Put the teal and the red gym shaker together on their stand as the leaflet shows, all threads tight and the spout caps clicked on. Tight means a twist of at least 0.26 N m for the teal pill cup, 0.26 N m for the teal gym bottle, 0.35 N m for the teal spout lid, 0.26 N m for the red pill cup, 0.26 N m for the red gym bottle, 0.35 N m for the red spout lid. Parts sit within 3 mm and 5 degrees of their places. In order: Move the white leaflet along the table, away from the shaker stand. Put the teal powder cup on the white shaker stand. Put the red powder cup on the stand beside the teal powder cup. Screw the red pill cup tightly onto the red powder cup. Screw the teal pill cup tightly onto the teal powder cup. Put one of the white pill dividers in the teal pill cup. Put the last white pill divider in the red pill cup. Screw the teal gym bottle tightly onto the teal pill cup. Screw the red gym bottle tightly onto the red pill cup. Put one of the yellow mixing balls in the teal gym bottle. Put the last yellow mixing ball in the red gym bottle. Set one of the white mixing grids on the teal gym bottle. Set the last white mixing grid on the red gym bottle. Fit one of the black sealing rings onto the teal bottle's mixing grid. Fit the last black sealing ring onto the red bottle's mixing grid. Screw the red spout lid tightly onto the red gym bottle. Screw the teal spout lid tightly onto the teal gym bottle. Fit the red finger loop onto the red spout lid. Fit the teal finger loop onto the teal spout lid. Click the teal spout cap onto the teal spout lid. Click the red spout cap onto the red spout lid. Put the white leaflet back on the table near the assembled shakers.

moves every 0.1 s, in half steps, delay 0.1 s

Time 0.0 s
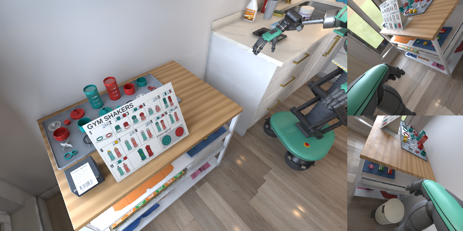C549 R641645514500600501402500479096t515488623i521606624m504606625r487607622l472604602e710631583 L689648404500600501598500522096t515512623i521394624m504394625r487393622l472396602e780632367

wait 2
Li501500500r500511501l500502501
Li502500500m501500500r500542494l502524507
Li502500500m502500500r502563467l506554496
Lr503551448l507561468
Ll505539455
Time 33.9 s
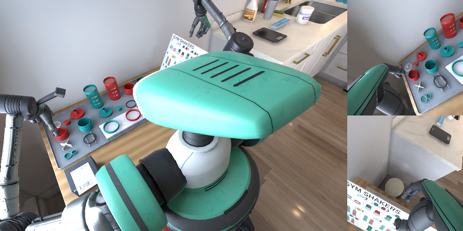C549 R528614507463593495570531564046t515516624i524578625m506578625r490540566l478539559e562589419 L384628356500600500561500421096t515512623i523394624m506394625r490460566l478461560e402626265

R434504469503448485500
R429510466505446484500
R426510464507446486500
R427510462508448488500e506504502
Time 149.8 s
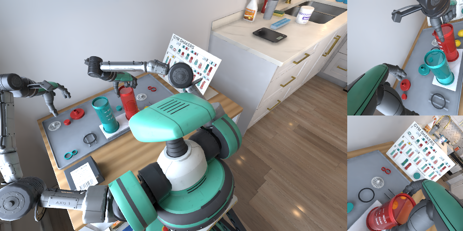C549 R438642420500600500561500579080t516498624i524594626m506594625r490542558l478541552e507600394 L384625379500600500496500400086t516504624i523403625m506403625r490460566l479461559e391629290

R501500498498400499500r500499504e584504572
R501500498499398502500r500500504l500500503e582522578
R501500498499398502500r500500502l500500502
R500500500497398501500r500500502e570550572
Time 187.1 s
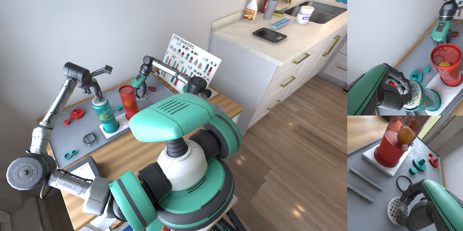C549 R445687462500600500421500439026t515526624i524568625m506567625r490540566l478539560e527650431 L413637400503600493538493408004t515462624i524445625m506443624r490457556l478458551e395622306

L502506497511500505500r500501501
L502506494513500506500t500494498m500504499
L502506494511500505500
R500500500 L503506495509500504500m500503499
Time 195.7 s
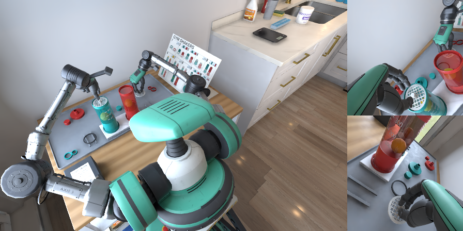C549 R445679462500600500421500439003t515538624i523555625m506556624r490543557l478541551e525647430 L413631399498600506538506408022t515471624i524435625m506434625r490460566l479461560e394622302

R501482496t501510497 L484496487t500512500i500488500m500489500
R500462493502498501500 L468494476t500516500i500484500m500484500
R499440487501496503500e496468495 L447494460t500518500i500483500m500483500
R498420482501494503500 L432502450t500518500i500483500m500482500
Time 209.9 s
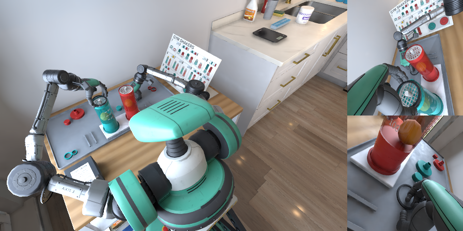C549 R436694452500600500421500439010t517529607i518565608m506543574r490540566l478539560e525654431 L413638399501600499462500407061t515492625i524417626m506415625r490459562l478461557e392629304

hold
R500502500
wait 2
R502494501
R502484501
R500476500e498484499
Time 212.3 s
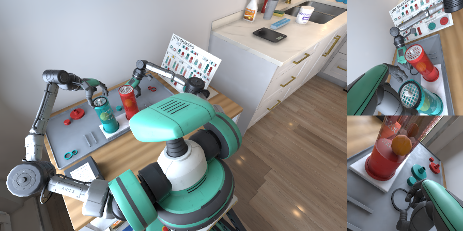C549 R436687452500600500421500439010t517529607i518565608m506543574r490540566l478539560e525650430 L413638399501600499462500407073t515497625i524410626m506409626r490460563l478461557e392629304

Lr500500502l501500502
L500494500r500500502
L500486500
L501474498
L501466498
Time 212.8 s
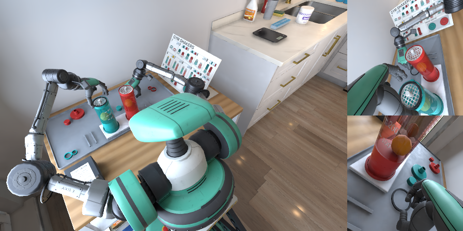C549 R436687452500600500421500439010t517529607i518565608m506543574r490540566l478539560e525650430 L413637399502600499462500407076t515499625i524408626m506408626r490460566l479461559e392628304

L501468498
L500476500
L500486500
hold
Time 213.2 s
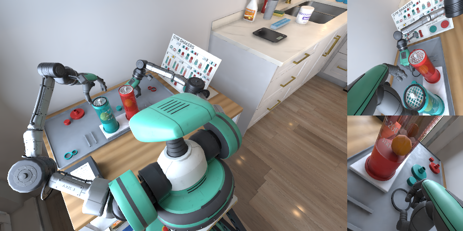C549 R436687452500600500421500439010t517529607i518565608m506543574r490540566l478539560e525650430 L413631399501600499462500407076t515499624i524408626m506408626r490460566l479461559e394626306

hold
hold
R500508500
R500516500
R500524500
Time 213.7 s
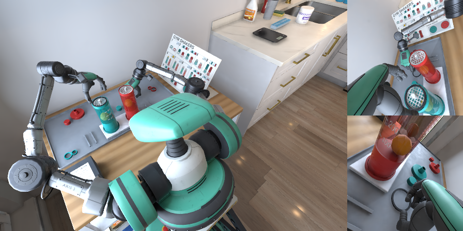C549 R436687452500600500421500439010t517529607i518565608m506543574r490540566l478539560e525650430 L413630399501600499462500407076t515499625i524408626m506408626r490460566l479461559e394626307

R500526500
R501524498
R501520498
R500514500
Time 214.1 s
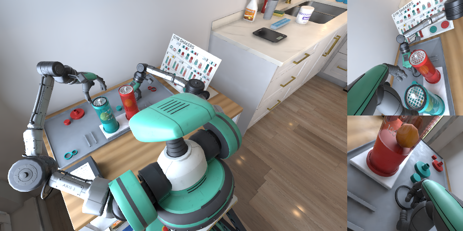C549 R436693452500600500421500439010t517529607i518565608m506543574r490540566l478539560e525653430 L413630399501600499462500407076t515499625i524408626m506408626r490460566l479461559e394626307

R500510500
hold
hold
hold
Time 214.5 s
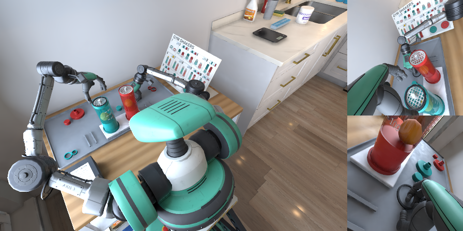C549 R436695452500600500421500439009t517529606i518565607m506543574r490540566l478539560e525654430 L413630399501600499462500407076t515499625i524408626m506408626r490460566l479461559e394626307

Rt500505500i500496501
hold
Ri500496501
R502504501i500495500
Rt500501500 L502498501
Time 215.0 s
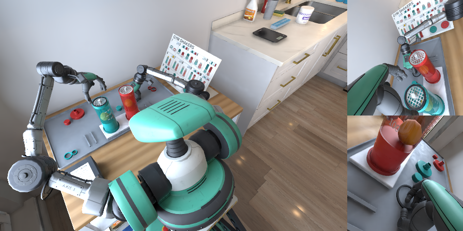C549 R436695452500600500421500438005t517533607i518563608m506543574r490540566l478539560e525654430 L413630399501600499462500407076t515499625i524408626m506408626r490460566l479461559e394626307

R503502502t500501500i501495500
Rt500502500i500495500
Rt500502500i500495500
Rt500502500i500495500
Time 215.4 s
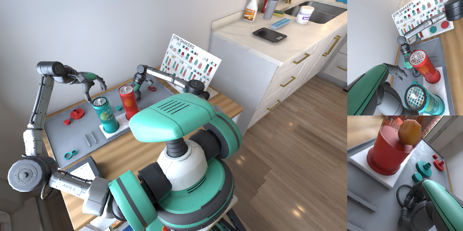C549 R436695452500600500421500439000t517535607i518558608m506543574r490540566l478539560e525654430 L413630399501600499462500407076t515499625i524408626m506408626r490460566l479461559e394626307

Rt500503500i501495500
Ri501495500
Rt500499500
Rt500500499i500498499m500500499r500500499l501500499
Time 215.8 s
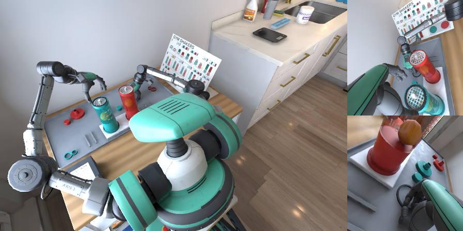C549 R436694452500600500421500439000t517538607i519554608m506543574r490540566l478539560e525654430 L413630399501600499462500407076t515499625i524408626m506408626r490460566l479461559e394626307

Rt500502497i500497497m500500497r500500497l501500497
hold
Rt501504498i501496498m500500497r500500497l501500497
Rt501504499m500500497r500500497l501500497
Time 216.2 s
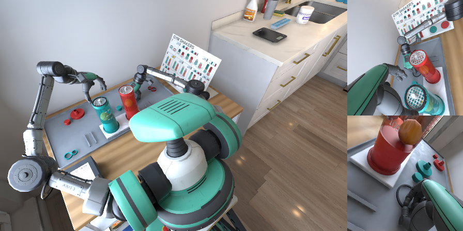C549 R436695452500600500421500439000t517537605i519553607m506543572r490540564l479539557e525654430 L413630399501600499462500407076t515499624i524408626m506408626r490460566l479461559e394626307

R500496500m500500497
R500492500m500500497r500500497l500500498
R500482500m500500497l500501498
R501470498
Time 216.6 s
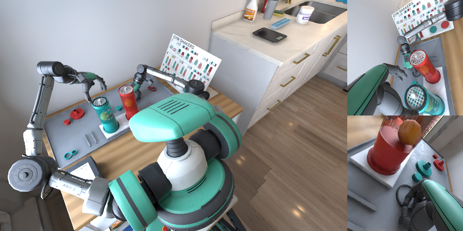C549 R436694452500600500421500439000t518537606i519552608m506544568r490540561l479539554e525654430 L413630399501600499462500407076t515499625i524408626m506408626r490460566l479461559e394626307

R501466498m500500497r500501498
R501466498
R500476500m500501498l500501499
hold
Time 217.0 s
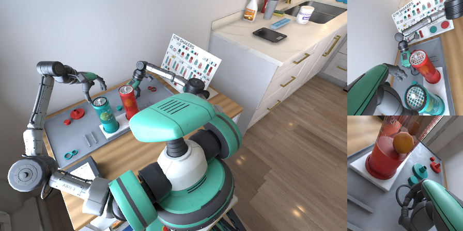C549 R436688452500600500421500439000t518537606i519552608m506544565r490541558l479540553e525651430 L413630399501600499462500407076t515499625i524408626m506408626r490460566l479461559e394626307

R500498500r499502499
hold
hold
R501486498 L488498504500498500500t500506500i500494500m500494500
R500472500 L475496510500492500500t500509500m500491500
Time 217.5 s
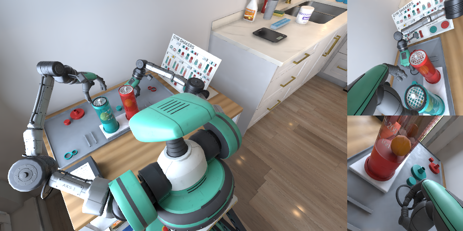C549 R436686452500600500421500439000t518537606i519552608m506545564r490542557l479541552e524651430 L413630399501600499462500407076t515499625i524408626m506408626r490460566l479461559e394626307

R500450500 L457496517500476500500i500493500
R500430500 L443498525500462500500i500496500
R500410500499500502500e483452489 L435504529500452500500
R501400498 L432512530499446502500i500499500
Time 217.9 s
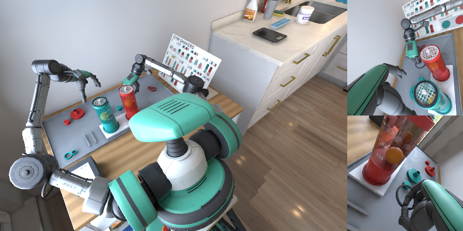C549 R436676452500600500421500439000t518537606i519552608m506545564r490542557l479541552e523646429 L404629403502600499478500402094t515508624i524400626m506399626r490460566l479461559e394625308

R501394498498500499500 L431524529501442503500
R501394496 L432534530502442501500e502496504
R502396489 L434544528500442500500e504496505
R507400483500500500500 L439550527499444502500
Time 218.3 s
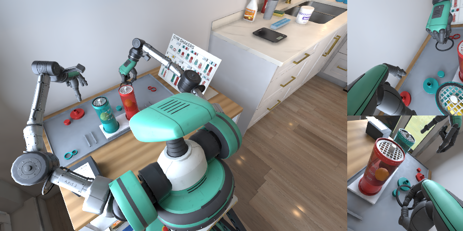C549 R436654452500600499421499439000t518537606i519552608m506545564r490542557l479541552e516634424 L389634410502600500520500402095t515508624i524398626m506399626r490460566l479461559e395624310

R510416471 L442558526501444503500
R513434458 L443562525501444503500
R517456444497500501500 L446564524499444502500
R522472431e565506536 L449564524499446502500
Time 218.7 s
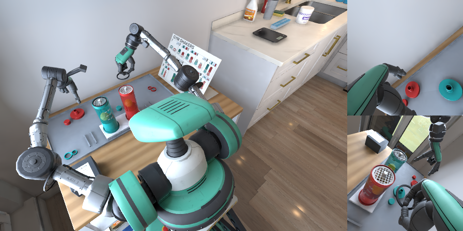C549 R437637447499600499421499439000t518537606i519552608m506545564r490542557l479541552e514625420 L377645415501600500554500416095t515508624i524398626m506399626r490460566l479461559e396625314

R522488426e566508531 L450566525499446502500
R521498428 L449566524500444500500
R515506448 L450570522500444500500
R509506468 L450570522499446502500
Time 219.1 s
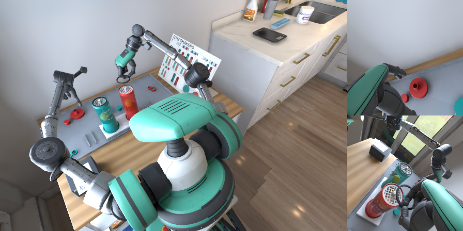C549 R442632430499600498421498439000t518537606i519552608m506545564r490542557l479541552e527626426 L365660420501600500586499448095t515508624i524398626m506399626r490460566l479461559e399628324

R505504484 L456568519499450502500
L462562518499458502500
L472548513499474502500
L483532508499488502500
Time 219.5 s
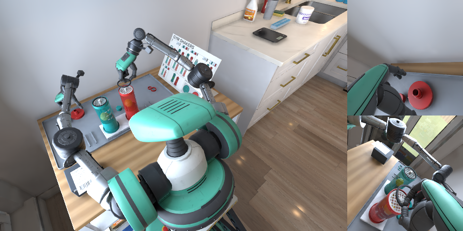C549 R444632426499600498421498439000t518537606i519552608m506545564r490542557l479541552e530628428 L356673424501600500598499479095t515508624i524398626m506399626r490460566l479461559e406635339

L491516503
hold
L500500500
hold
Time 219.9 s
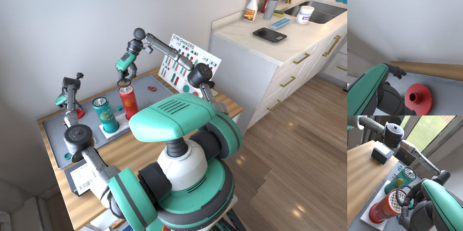C549 R444632426499600497421498439000t518537606i519552608m506545564r490542557l479541552e529628428 L352678426501600500599499487095t515508624i524398626m506399626r490460566l479461559e410638343

hold
R498506499 L503500499
R497514498
R497520498 L506506499
R498524499 L510514499
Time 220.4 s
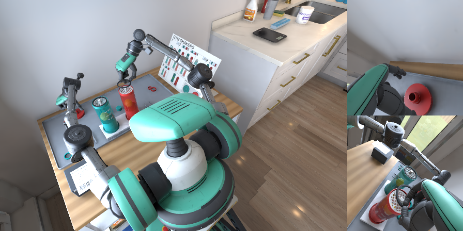C549 R443634426499600497421497439000t518537606i519552608m506545564r490542557l479541552e530629428 L352679426500600500599500487095t515508624i524398626m506399626r490460566l479461559e409638343

R498524499 L508522498
R500520500 L506526499e493502493
R500514500 L504528501
R500510500 L503524499
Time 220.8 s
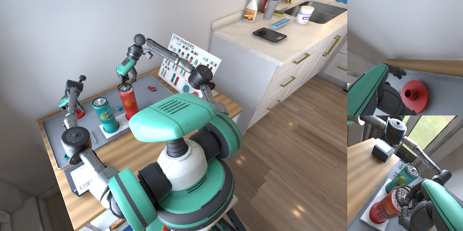C549 R443639426499600497421498439000t518537606i519552608m506545564r490542557l479541552e531632429 L354683426500600500599500487095t515508624i524398626m506399626r490460566l479461559e407639341

L501524498
L500520500
L500516500
L500510500
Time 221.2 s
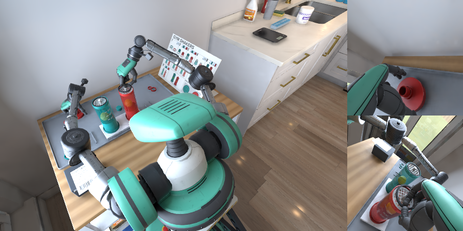C549 R443640426499600497421497439000t518537606i519552608m506545564r490542557l479541552e531632429 L354689426500600500599500487095t515508624i524398626m506399626r490460566l479461559e407641341

hold
L500502500
hold
hold
Rt500502499i500498499 Lt500495500i500505500m500505500
